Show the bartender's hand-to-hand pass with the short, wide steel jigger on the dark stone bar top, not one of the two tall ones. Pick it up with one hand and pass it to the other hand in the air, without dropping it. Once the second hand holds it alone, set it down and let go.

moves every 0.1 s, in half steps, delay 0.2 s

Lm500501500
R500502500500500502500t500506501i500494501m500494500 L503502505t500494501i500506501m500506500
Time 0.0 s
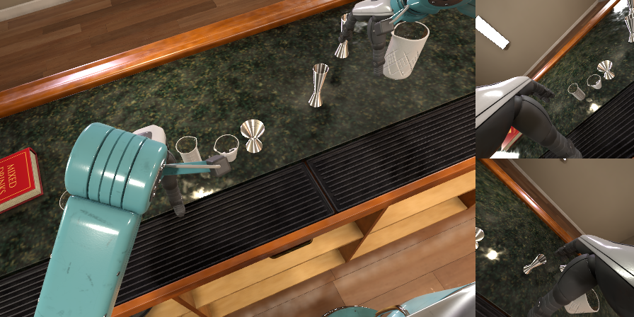C556 R549607383500600500464500593096t515488623i521606624m504606625e625588352 L461603316500600500536500407096t515512623i521394624m504394625e446597238

R498502500499502506500t500511501i500489501m500488500 L506504511500502500500t500489501i500511501m500512500
R498506500498504514500t500511501i500488501m500488500 L514508526500504500500t500488501i500512501m500512500
R496510499497506522500t500512500i500488500m500488500 L522512544500508500500t500496500i500502500m499500500
R494514499495506530500t500512500i500489500m500488500 L533518562500510500500t500489501i500506501m500502500
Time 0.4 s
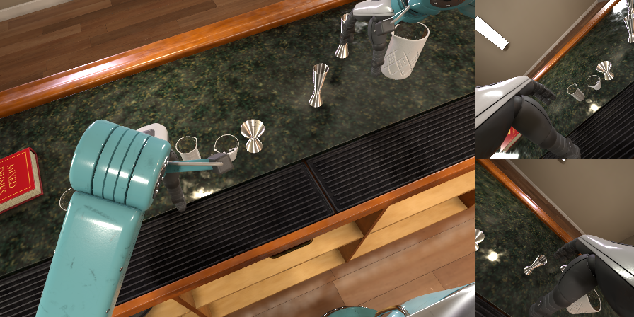C556 R549607383495600499466499594082t515498624i521595626m504596625e626589352 L462604318500600500534500406082t515502624i521405626m504405625e446597240

R492518499493508535500t500511500i500490500m500489500 L541524577500512500500t500497500i500502500m500503500
R490520498492508537500t500509500i500496500m500497500 L546528586500512500500t500497500i500503500
R490522497494508540500t500501500m500498500 L547530588502512500500i500501499m500504500
R488524496494510540500t500503500i500497500m500498500 L549532588502512500500t500490500i500504500m500503500
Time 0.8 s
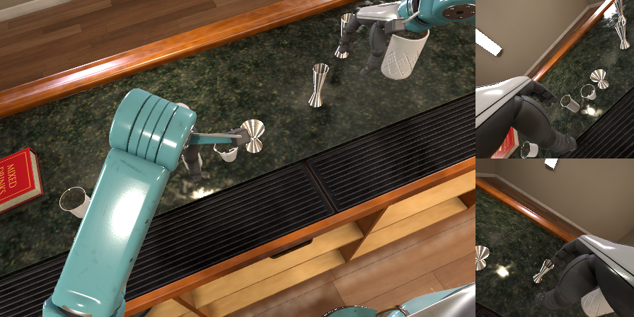C556 R546611382472596495471496596057t515511624i521583626m504584625e633597355 L470609334500600499527499404073t515496625i521409626m504407625e448596253

R488524496492510537500t501514499i500489499m500493499 L547536588502512500500t501478499i500512501m500507500e526496569
R488524496492508537500t500501500i500499500m500498500 L547540588500512500500t500498500i500503500m500502500e530500569
R488524496494508540500e537548498 L546540586502512500500t499510500i500496500m500499500
R488524496494508540500i500505500 L546546586502512500500t499514500i500493499
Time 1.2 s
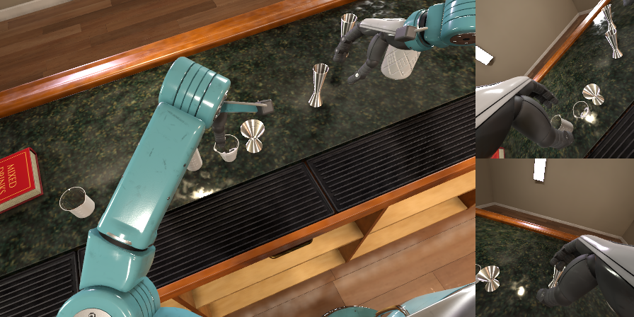C556 R543615381446584493479494598044t516519624i521576625m504579625e641608356 L479616353500600499518499402053t516482625i521417626m504413625e453596269

R488524496494508538500 L544552582502512500500
R488526496492508537500 L539560573502512500500
R488524498492510537500 L531562563502512500500
R488520496495508534500 L523560548502510500500
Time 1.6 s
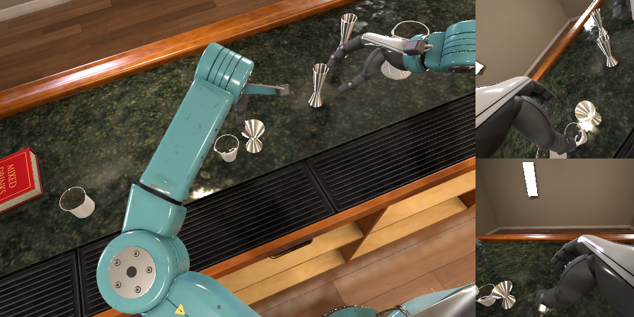C556 R539619381424565494487495599053t515513625i521581625m504581625e646619355 L488627370500600499509499400071t515496625i521410625m504410625e461599283

R490514497496506528500 L516554529502510500500
R494512497497504520500 L508542515
R496508497498504512500 L501528506500504498500
R498504500499502506500 L500514502500502498500
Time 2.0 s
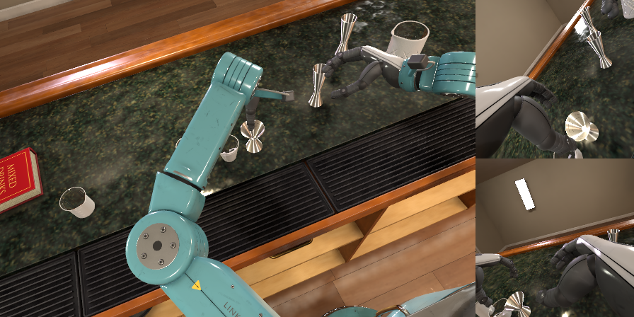C556 R537622380413548495493497600053t515513624i521581625m504581625e648629353 L492639377499600500503500400071t515496625i521410625m504410625e464605288

hold
R500500500500500502500
hold
L500500500
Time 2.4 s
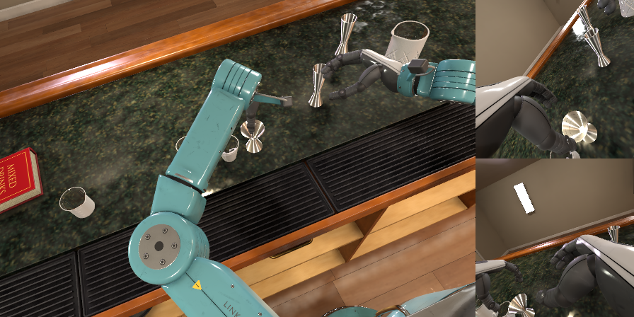C556 R537622380411545496494497600053t515513624i521581625m504581625e648630352 L492640378500600500502500400071t515496625i521410625m504410625e464606288

Rt500504500i500497500m500497500 L500504498
Rt500506500i500495500m500495500 L500522498
Ri500495500m500495500 L500540498
Rt500505500i500495500m500495500 L500550498
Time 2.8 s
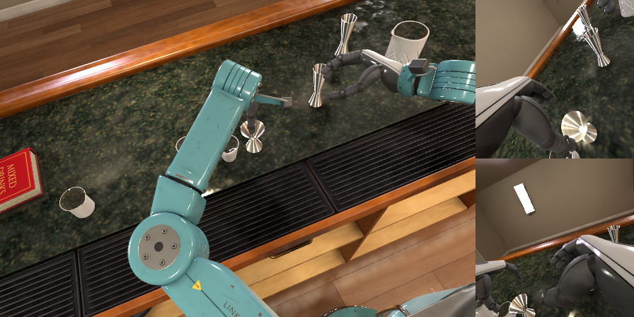C556 R537622380411545496494497600048t515515625i521579625m504578625e648630352 L492642377500600500502500400071t515496625i521410625m504410625e464607287

Rt500501500i500499500m500499500 L500550498t500498500i500504500m500503500e493516493
Rt500504500i500497500m500498500 L498538498t500492500i500509500m500509500
Rt500502500m500498500 L500522498t500499500i500501500m500501500
Rt500503500 Lt500495500i500503500m500501500
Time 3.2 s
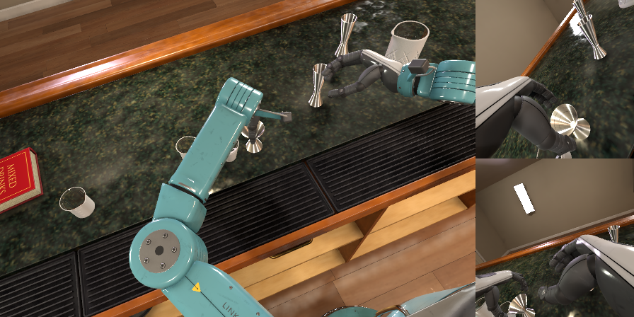C556 R537623380411545496494497600040t515519625i521575625m504575625e648631352 L492652377500600500502500400065t515494625i521414625m504414625e462611286

Rt500507498i500495499m500497499 L500504500t501491500i500506500m500503500
Rt499500500i500499500m500499500 Lt501489499m500505499
Rt500498500i500501500m500501500 Lt500501500i500501500m500502500
Lt500501500i500501500
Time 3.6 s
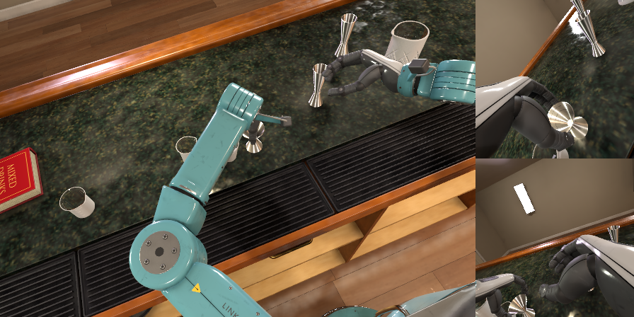C556 R537622380411545496494497600031t515525624i521571625m504572625e648630352 L492653377500600500502500400054t515487625i521418625m504418625e462612286

R500502500m500501500 L502496500t500496500i500504500m500501500
R498504500500500502500t500499500 L502488500500504500500t500490499i500506499m500503499
R494510499499502504500 L500478500500508500500t500489499i500507500
R486516496499502508500 L502460500500512500500
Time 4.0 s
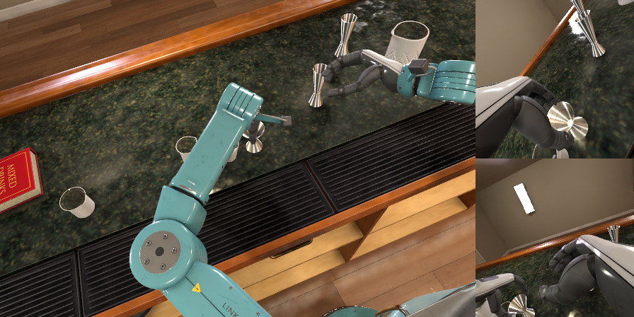C556 R537623380411545496494497600037t515521624i521573625m504573625e648631352 L492652377500600500501500400054t515487625i521419625m504418625e462611286

R481524495498502510500 L508442499500516500500t501489499i499508499m500504500
R479528495498502512500e487528494 L520426499500518500500
R477532494498502512500 L535422499500518500500
R477532494498504510500 L551430500500518500500
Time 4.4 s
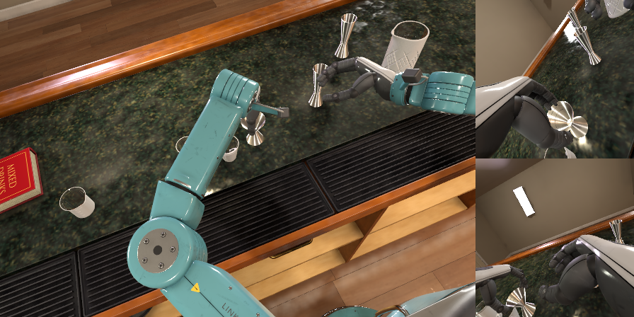C556 R533627379408539497496498600037t515521624i521573625m504573625e646636351 L494641377500600500490500401052t515486624i521419625m504420625e463607287

R477530494498504510500 L565444498500518500500
R479528495498502512500 L567464498500518500500t501491499i500507500m500502500
R483524495498502512500 L561482499500516500500
R488516498499502508500 L545492499500512500500t501492499i500506500
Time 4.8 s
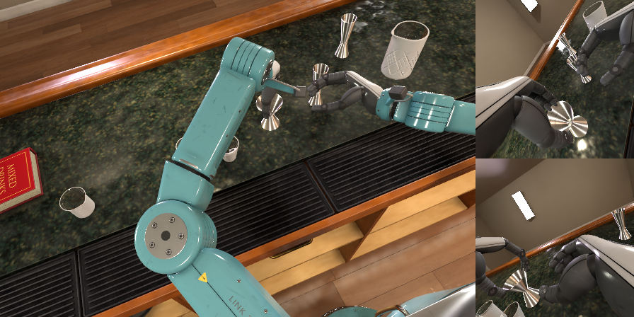C556 R528633378405531498498499600037t515521624i521573625m504573625e642644349 L506629377500600500477500403052t515486624i521419625m504420625e469602292

R492510499 L527496498500508500500e508490503
R496504497500500502500 L512498500m500502500e502492498
L504500501
hold
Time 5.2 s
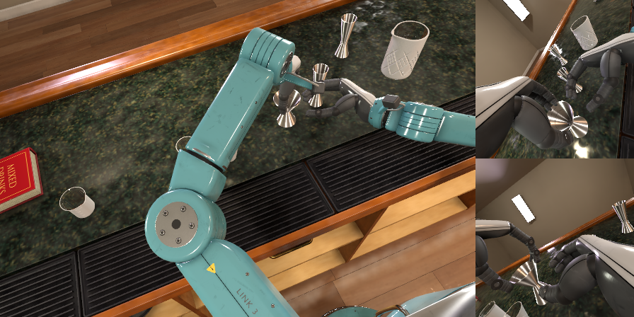C556 R526635377404528499498500600037t515521624i521573625m504573625e641647347 L513628377500600500471500404052t515486624i521419625m504420625e471600294

Lt501493500
hold
R490502500
R473506502 Lm500501499
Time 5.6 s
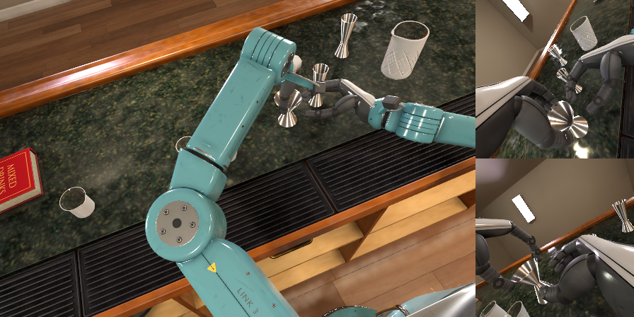C556 R526636377404527499498500600037t515521624i521573625m504573625e641648347 L513628377500600500471500404052t516487625i521419625m504420625e471600294

R459510502
R455512501
R464512500e464502500 Lt500491499
R476508500
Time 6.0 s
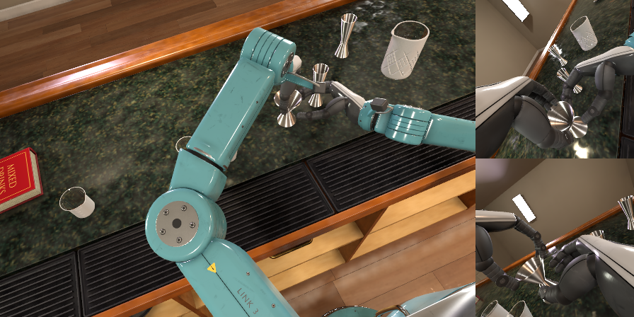C556 R519637377404527498498500600037t515521624i521573625m504573625e634649347 L513628377500600500471500404052t516487625i521419625m504420625e471600294

R486504500t500506500i500495500m500494500 Lt500490499i500507499m501502500
R492502499t500511500i500489500m500489500
Rt500511500i500489500m500488500 Lt501491499
Rt500505500i500494500m500496500
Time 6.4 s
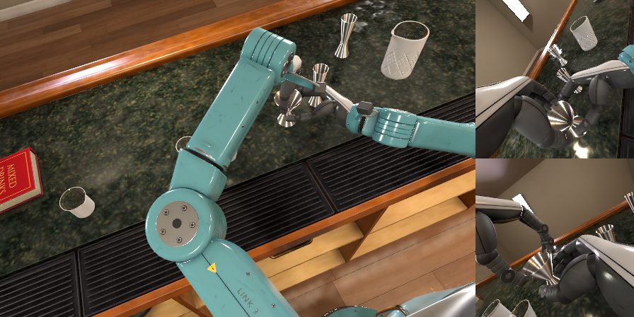C556 R515638377404527498498500600027t515526624i521568625m504568625e630649347 L513628377500600500471500404052t515486624i521420625m504420625e471600294

Rt500502499i500500499m500501499 Lt501492499i499506500
Rt501507497i500498498m500500498 Li499505500
Rt501511496i500495498m500498498 Lm500501500
Rt501507498i500496499 Lt501493500
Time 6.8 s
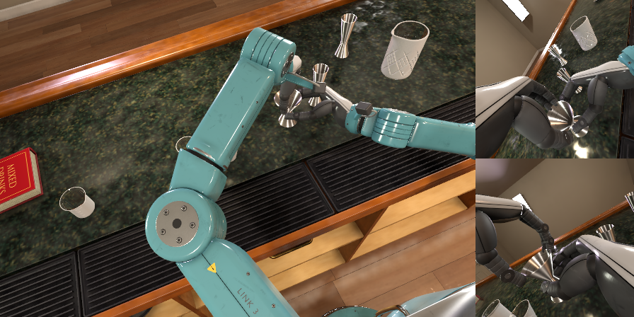C556 R515638377404527498498500600020t515530624i521564625m504565625e630649346 L513628377500600500471500404052t515486624i521419625m504420625e471600294

Rt501505499m500497500
hold
hold
Rt501506499i500496499m500497499 L500498500t500495500i500504500
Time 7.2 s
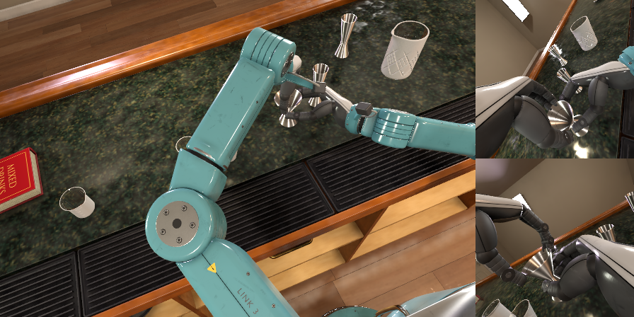C556 R515639377404528499498500600019t515530624i521564625m504565625e630649346 L513628377500600500471500404052t516486625i521419625m504420625e471600294

Lt500499500i500501500m500501500
Lt500501500i500499500m500499500
Lt500501500i500499500m500498500
Lt500502500i500498500m500497500
L500498500t500502500i500497500m500497500
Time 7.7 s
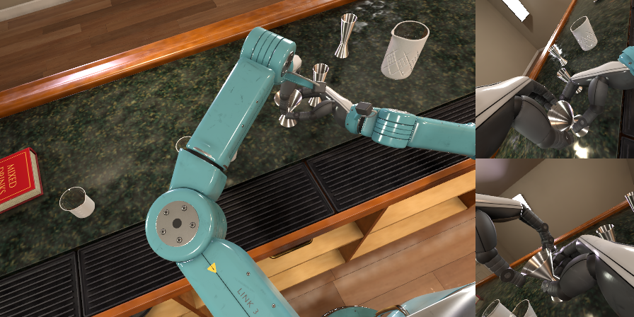C556 R515638377404528498498500600019t515530624i521564625m504564625e630649346 L513628377500600500471500404055t516488625i521418626m504419625e471600294

L500488500t500506500i500493500m500494500
L500474498t500511500i500489500m500489500
R500500500 L497452495t500511500
R500502500 L489436490
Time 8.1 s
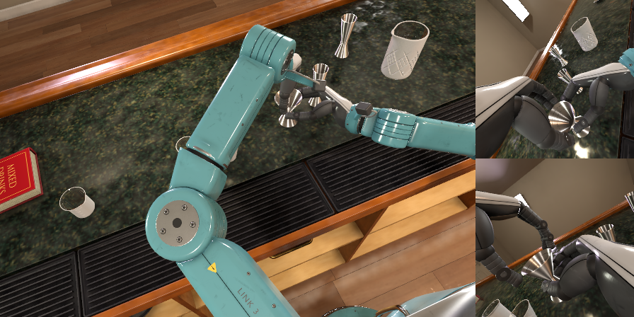C556 R515639377404528499498500600019t515530624i521564625m504564625e630649346 L513625377500600500471500404068t516494625i521410626m504411625e472599294

R500512500 L466442473i500499500
R498526500 L442460453
R498548498 L430478443
R498566498e505532481 L430492443e446504443
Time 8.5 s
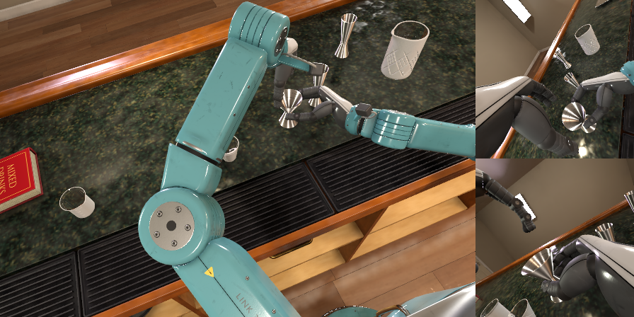C556 R515641377404528499498500600019t515530624i521564625m504564625e630651346 L507614371500600500471500404081t516501625i521406626m504406625e468595290

R500574500e505534479 L439498450e456506447
R502570502e504532476 L450500458e466506456
R500560500e501528478 L466500471
R500546500 L478500483
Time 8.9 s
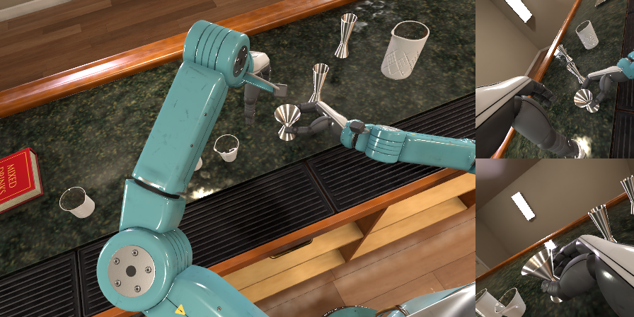C556 R515656377404528498498500600019t515530624i521564625m504564625e631658341 L494613360500600500471500404081t515501625i521406626m504406625e459596278

R500530500
R500518500
R500512500t500507498i499496499m500497499 L500502500
R500510500
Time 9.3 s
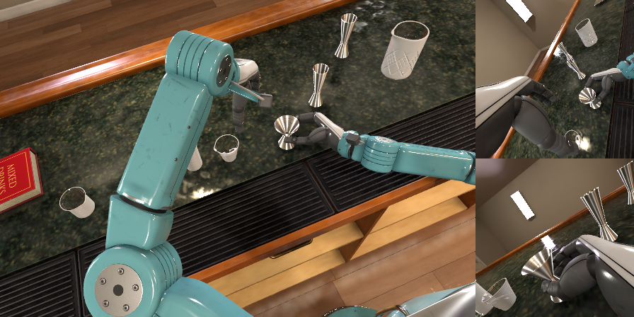C556 R515663377404528498498500600019t515530624i521564625m504564625e631661338 L491613358500600500471500404081t515501625i521406626m504406625e457597276

hold
hold
hold
hold
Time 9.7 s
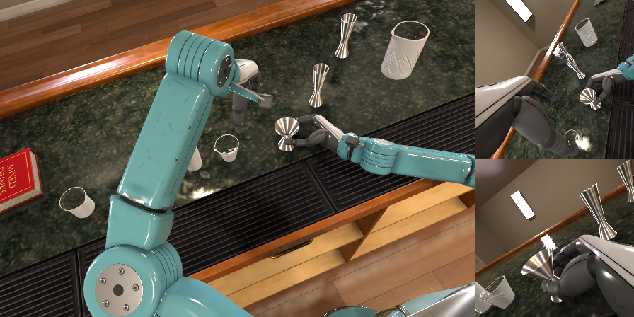C556 R515664377404527498498500600018t515531624i520564625m504564625e631662337 L491613358500600500471500404081t515501625i521406626m504406625e457597276

R500502500t500506499
R500504500t500502500i500499500m500499500
Rt500499500i500501500m500501500
Rt500499500i500502500m500502500
Rt500498500i500503500m500502500
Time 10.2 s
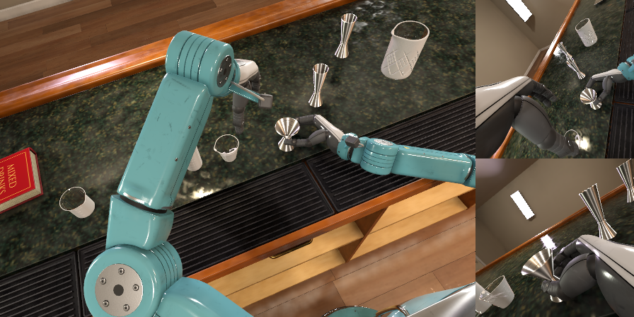C556 R515664377404527499498500600019t515530624i520563625m504564625e631662337 L491613358500600500471500404081t515501625i521406626m504406625e457597276

R502500500t500498500i500503500m500502500
R516494500t500494500i500506500m500506500
R536486500t500488500i500512501m500511500
R561472499t500488500m500511500
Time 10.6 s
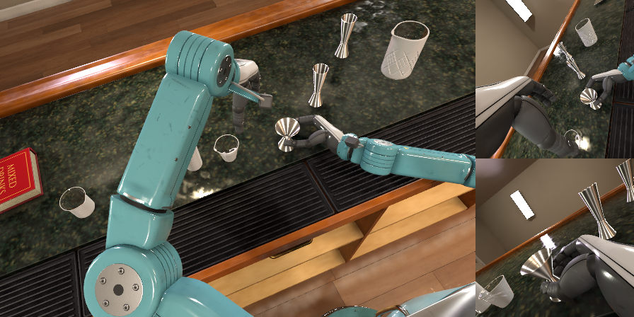C556 R515665377404528498498500600025t515527624i521567625m504567625e632662337 L491613358500600500471500404081t515501625i521406626m504406625e457597276

R579460500i500507500e579472512
R581450500e583462515
R573448499e573460511
R553456498i501501500
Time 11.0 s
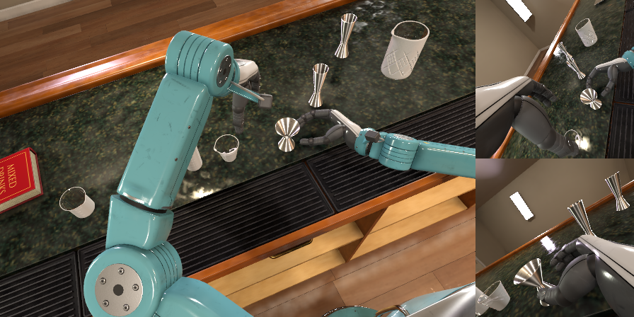C556 R529658378404528499499500600048t515515624i521578625m504579625e647657340 L491613358500600500471500404081t515501625i521406626m504406625e457597276

R533470499
R512486500
hold
hold
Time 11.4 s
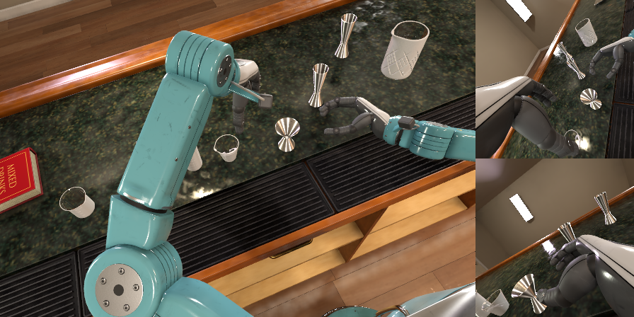C556 R539650378404528499499500600049t515514624i521579625m504579625e655653341 L491613358500600500471500404081t515501625i521406626m504406625e457597276

R500500500
hold
hold
hold
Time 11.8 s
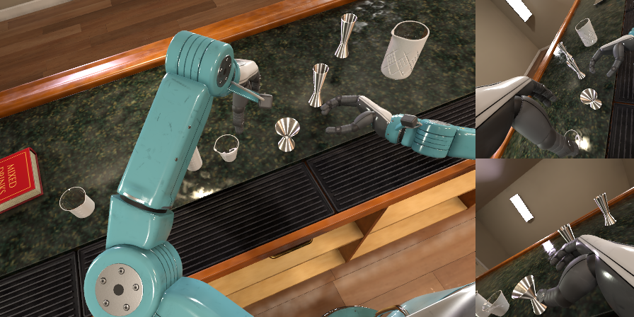C556 R539650378404528499498500600050t515514624i521579625m504579625e655653341 L491613358500600500471500404081t515501625i521406626m504406625e457597276

hold
hold
hold
hold
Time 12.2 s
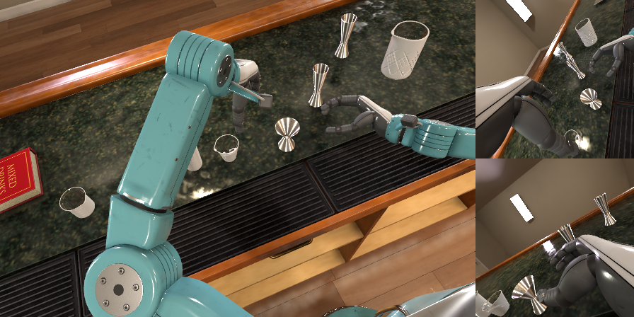C556 R539650378404527498498500600050t515514624i521579625m504579625e655653341 L491613358500600500471500404081t515501625i521406626m504406625e457597276

done
